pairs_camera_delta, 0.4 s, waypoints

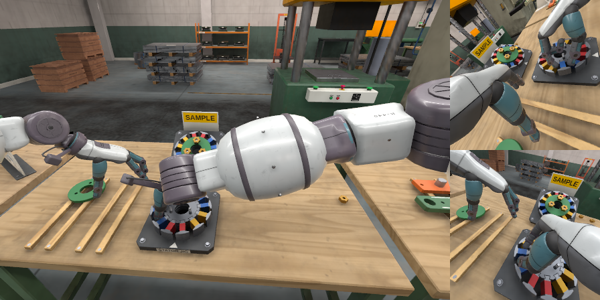R -185 167 600, -37 80 48, -2 -52 85, 11, tips 23 35 152, 24 79 153, 9 54 89. L -330 108 664, 1 85 53, -81 32 -50, 119, tips 21 14 152, 30 -128 154, 5 -130 154. Base. Head 4 32. Camera 520, 0 -85 -53

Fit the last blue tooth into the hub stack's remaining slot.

R: position x=+1 y=-21 z=-13 rotation rx=+0.0 ry=+0.6 rz=-0.8 grip=+11 thumb thumb_x=-2 thumb_y=-5 thumb_z=+1 index index_x=-3 index_y=+8 index_z=+2 middle middle_x=-1 middle_y=+1 middle_z=+4 | L: position x=+0 y=+0 z=+1 thumb thumb_x=+0 thumb_y=+0 thumb_z=+0 index index_x=+0 index_y=-2 index_z=-1 middle middle_x=+0 middle_y=+0 middle_z=+0 | base forward=+0 left=+0 turn_left=+0.0
